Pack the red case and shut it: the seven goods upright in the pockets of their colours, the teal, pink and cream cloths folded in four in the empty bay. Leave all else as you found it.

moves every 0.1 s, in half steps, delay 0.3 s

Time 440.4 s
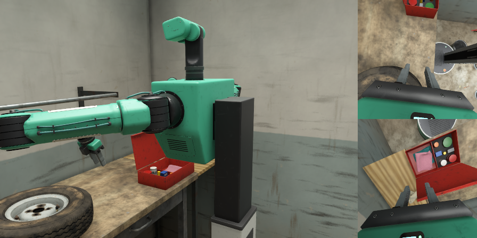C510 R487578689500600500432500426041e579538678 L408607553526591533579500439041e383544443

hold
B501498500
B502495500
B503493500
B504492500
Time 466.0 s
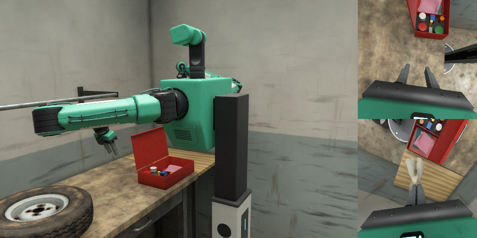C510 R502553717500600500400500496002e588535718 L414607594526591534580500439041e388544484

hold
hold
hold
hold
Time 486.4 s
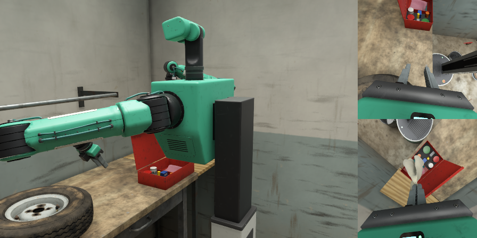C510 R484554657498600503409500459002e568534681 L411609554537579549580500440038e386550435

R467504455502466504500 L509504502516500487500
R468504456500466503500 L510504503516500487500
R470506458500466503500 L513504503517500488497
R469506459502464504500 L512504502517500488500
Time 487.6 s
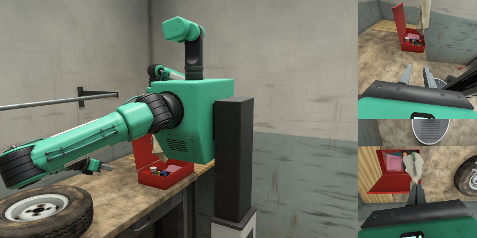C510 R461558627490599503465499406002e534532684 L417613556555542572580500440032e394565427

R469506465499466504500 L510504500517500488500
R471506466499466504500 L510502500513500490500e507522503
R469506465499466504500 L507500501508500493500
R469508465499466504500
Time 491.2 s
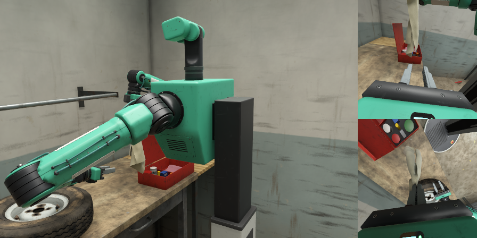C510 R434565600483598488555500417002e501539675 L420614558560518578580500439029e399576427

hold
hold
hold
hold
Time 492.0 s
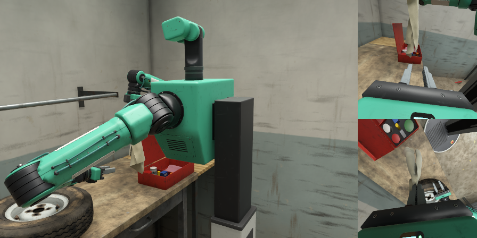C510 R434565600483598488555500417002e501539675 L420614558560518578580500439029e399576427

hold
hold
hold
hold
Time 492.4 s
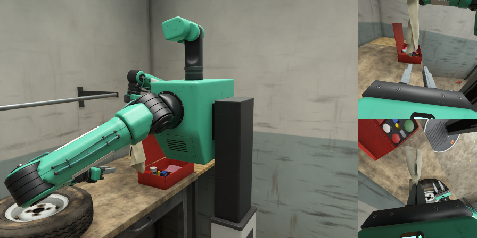C510 R434565600483598488555500417002e501539675 L420614558560518578580500439029e399576427

hold
hold
hold
hold
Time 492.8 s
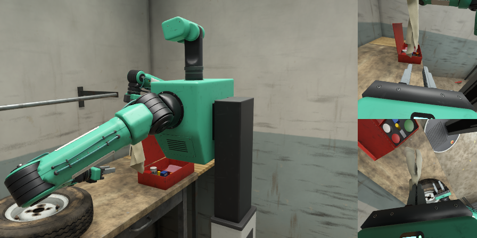C510 R434565600483598488555500417002e501539675 L420614558560518578580500439029e399576427

hold
hold
hold
hold
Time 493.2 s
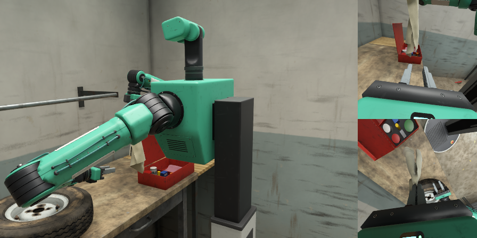C510 R434565600483598488555500417002e501539675 L420614558560518578580500439029e399576427

hold
hold
hold
hold
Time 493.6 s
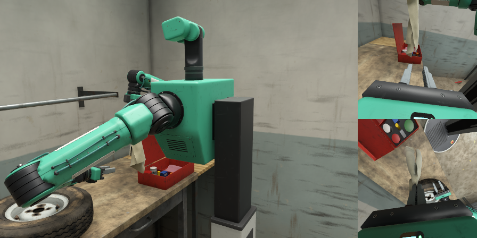C510 R434565600483598488555500417002e501539675 L420614558560518578580500439029e399576427

R503498500500508500500
R503498500500516500500
R503498500500526500500
R502498501500534500500
R502498501500536500500
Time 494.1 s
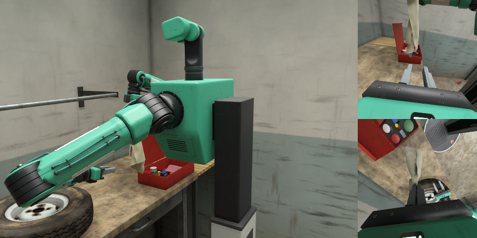C510 R434565600482598489553500415002e501539675 L420614558560518578580500439029e399576427

R502498501500536500500
R502498501500536500500
R503498500501536498500
R503498500501536498500
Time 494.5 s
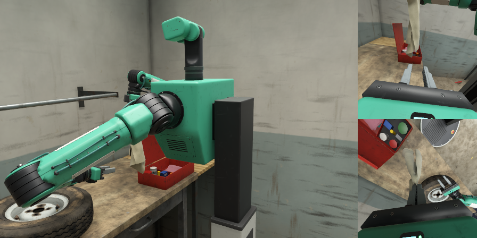C510 R434565600481598492536500407002e500537675 L420614558560518578580500439029e399576427

R503498500500536500500
R502498501500536500500
R502498501500536500500
R502498501502536501500
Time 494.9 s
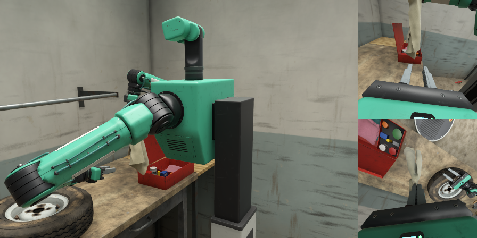C510 R434565600480598498509500400002e498535673 L420614558560518578580500439029e399576427

R503498500502536501500e491486495
R503498500500536500500e498470499
R503498500500536500500e500460497
R503498500500536500500
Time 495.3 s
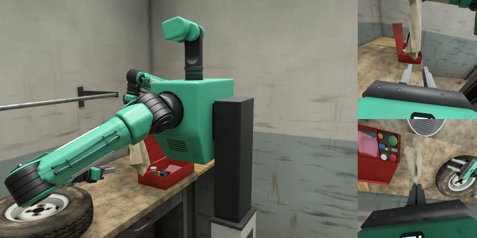C510 R434565600480598504481500402002e495534672 L420614558560518578580500439029e399576427

R502498501499536502500
R502498501499536502500
R503498503500536500500e491486492
R503498503500536500500e495474493
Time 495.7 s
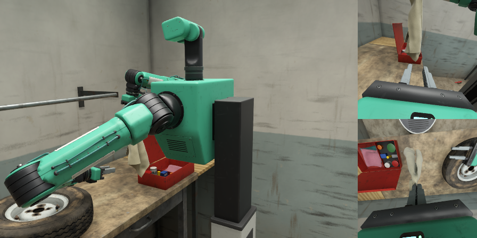C510 R434565600482598510452501412002e494527671 L420614558560518578580500439029e399576427

R503498500500536500500e496464492
R503498500500536500500
R502498501500536500500
R502498501500536500500
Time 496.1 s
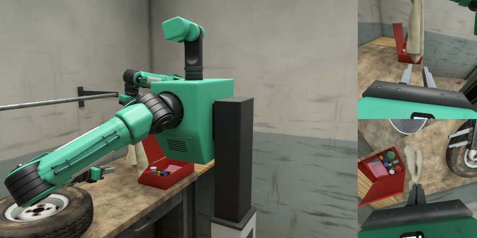C510 R433565601485598514430500429002e493524670 L419614558560518578580500439029e399576427

R502498501500536500500e490484490
R503498503500536500500e498470490
R504498501500536500500e499464489
R503498500500536500500
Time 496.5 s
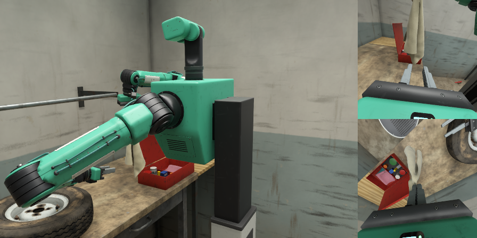C510 R433564601490598518413500450002e491520668 L420614558560518578580500439029e399576427

R503498500500536500500
R502498501502536501500
R502498501502536501500
R503498503500536500500
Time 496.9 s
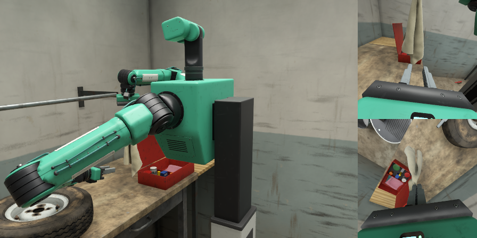C510 R433564601496598520403500476002e490513665 L420614558560518578580500439029e399576427

R504498501499536502500e497492495
R504498501499536502500
R504498501500536500500
R502498501500536500500
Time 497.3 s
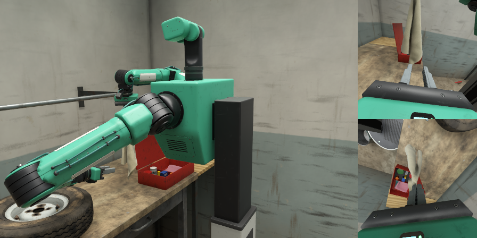C510 R432564601501598521400500503002e488512664 L419614558560518578580500439029e399576427

R502498501500536500500
R502498501500538500500
R502498501500536500500
R503498503500536500500
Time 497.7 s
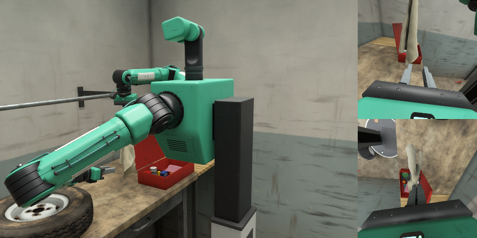C510 R432564601506598519405500531002e488511663 L420614558560518578580500439029e399576427

R503498503500536500500
R503498503500536500500
R503498500502536501500
R503498500502536501500e501492498
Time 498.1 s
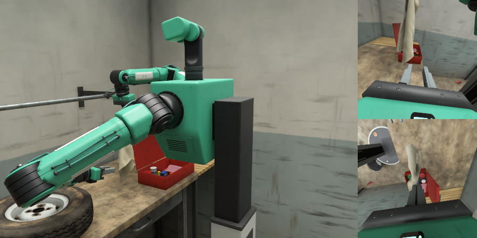C510 R432564601512598517417500556002e487510662 L419614558560518578580500439029e399576427

R503498500500536500500
R503498503499536502500
R503498503499536502500
R503498503500536500500
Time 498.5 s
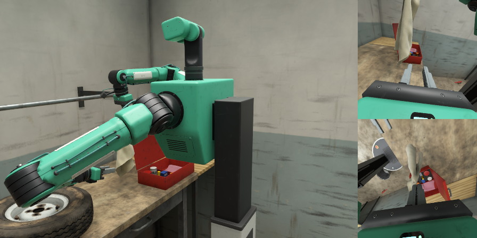C510 R432564601515598514433500574002e487509662 L420614558560518578580500439029e399576427

R502498501500536500500
R502498501500536500500
R502498501500536500500
R503498500500536500500
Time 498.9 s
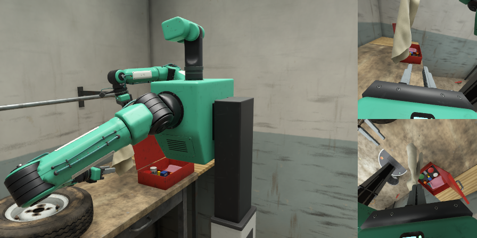C510 R432564602519598509458500591002e488509663 L420614558560518578580500439029e399576427

R504498501500536500500
R504500501500536500500e509490502
R502498501500536500500 L504498501500498500500
R502498501502536501500 L509496505503492500500
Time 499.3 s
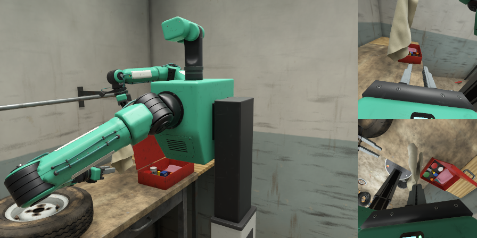C510 R431564602521598503485500599002e489508663 L419614558560518578580500439029e399576427

R503498500500538500500 L514494508503484500500
R503498500499538502500 L520492514503476500500
R503498503499536502500 L526492516504470501500
R503498503500534500500 L527492517506468499500
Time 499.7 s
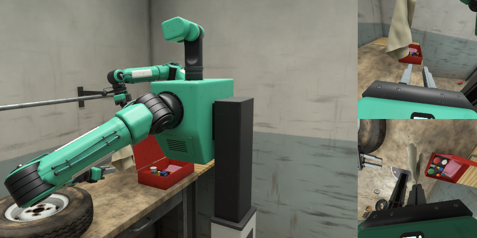C510 R431564602521598498512500599002e491507664 L420614558558517580581500442029e400576426

R502498501500536500500 L527490517506466499500
R502498501502536501500 L526490516506466499500
R503498500502536501500 L526490516506466499500
R503498500500536500500 L526490516506466499500
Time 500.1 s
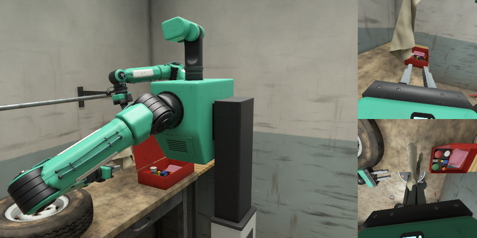C510 R431564602519598492539500592002e493506665 L425613561540514591591501460029e404580422

R502498501500536500500 L524490514503468500503
R503498503500536500500 L527492514503468500500
R503498503500536500500 L527490514506466499500
R502500501500536500500 L526490513506466499500
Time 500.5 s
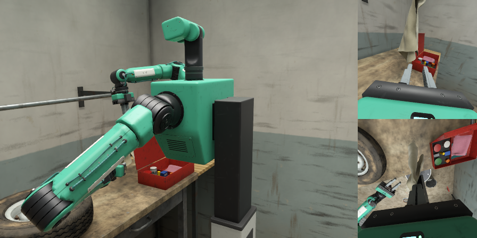C510 R431564602516598487563500578002e496505666 L430611565515510598599502484029e414590419

R503498500500536500500 L524490512506468499500e590576519
R503498500500536500500 L519492508504474501500e577560519
R502498501499534502500 L513494506503482500500e554540516
R500498500500520500500 L507498503
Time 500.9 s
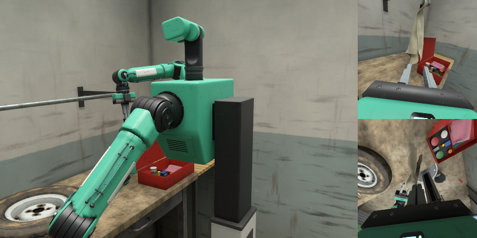C510 R431564602512598483582500558002e499504667 L435609568490507599600501510032e429606421

hold
R501500498500502500500 L501500498500500500500
hold
hold
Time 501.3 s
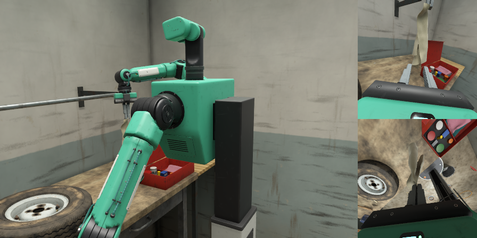C510 R431564603508598481593500538002e501503668 L437608569476505597597500524032e442615424

hold
L503498500
hold
hold
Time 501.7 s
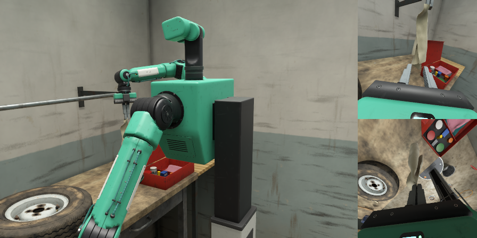C510 R430564602508598481593500537002e501503668 L437608569476505597597500524032e442615424

R501498498502516501500
R501498498502530501500
R503496500500536500500e511486499
R503498500500536500500
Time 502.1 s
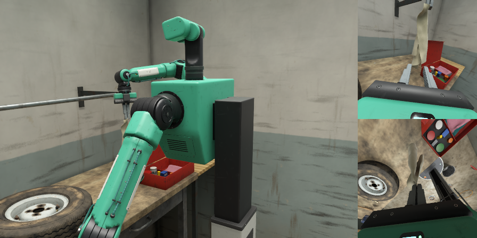C510 R430564603508598481593500537002e501503668 L437608569476505597597500524032e442615424

R500498500500536500500
R500498500500536500500
R502498501500536500500
R503498500500536500500
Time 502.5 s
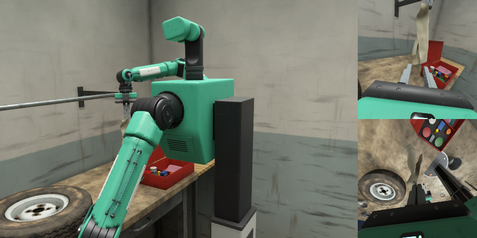C510 R430564603504598480599500516002e504500668 L437608569476505597597500524032e442615424

R503498500500536500500
R501498498500538500500
R501498498502536501500
R501498498502536501500
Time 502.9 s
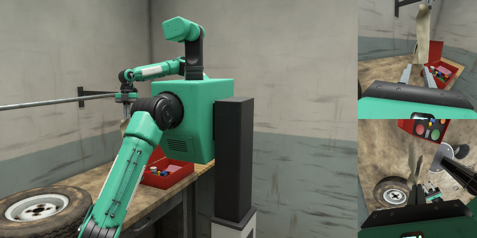C510 R430564603497598480599500486002e506498668 L437608569476505597597500524032e442615424

R502498501500536500500e508480493
R502498501500536500500
R503498500500536500500
R501498498500534500500
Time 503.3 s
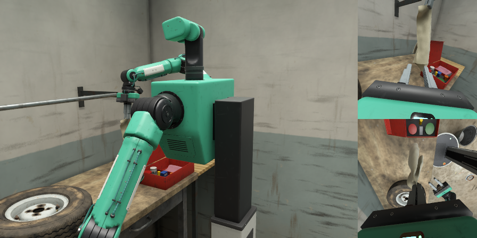C510 R430564603492598481593500462002e508494667 L437608569476505597597500524032e442615424

R501498498500528500500e504472483
R503498500500520500500e506462477
hold
hold
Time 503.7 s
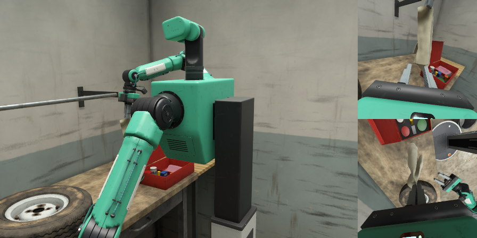C510 R430564603487598484577500436002e510490666 L437608569476505597597500524032e442615424

hold
hold
hold
R501498498502502501500
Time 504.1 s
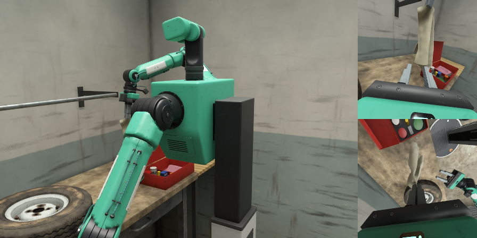C510 R430564603486598485571500429002e511485663 L437608569476505597597500524032e442615424

hold
R503498500500500500500
R503498500
hold
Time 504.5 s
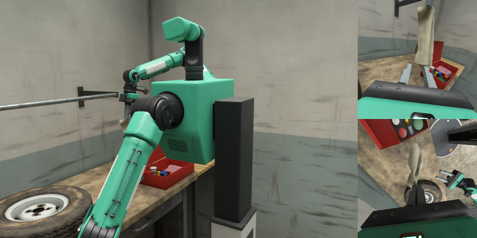C510 R429564603486598486571500429002e511485663 L437608569476505597597500524032e442615424

hold
hold
hold
hold
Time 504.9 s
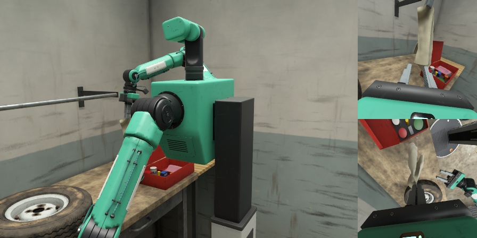C510 R429564603486598486571500429002e511485663 L437608569476505597597500524032e442615424

hold
hold
hold
hold
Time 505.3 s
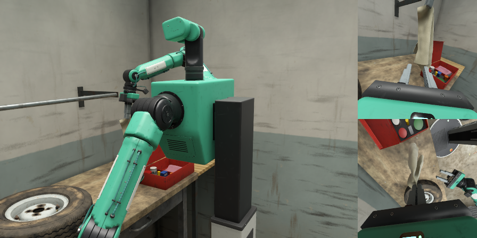C510 R429564603486598486571500429002e511485663 L437608569476505597597500524032e442615424

hold
hold
hold
hold
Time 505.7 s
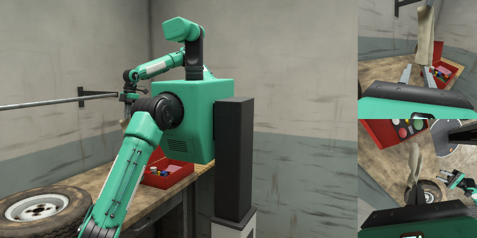C510 R429564603486598486571500429002e511485663 L437608569476505597597500524032e442615424

hold
hold
hold
hold
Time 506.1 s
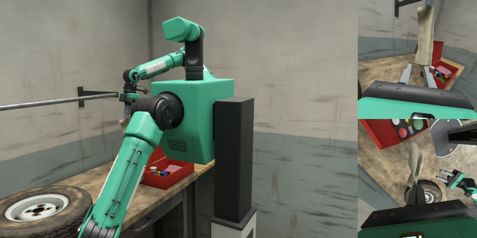C510 R429564603486598486571500429002e511485663 L437608569476505597597500524032e442615424

hold
hold
hold
hold
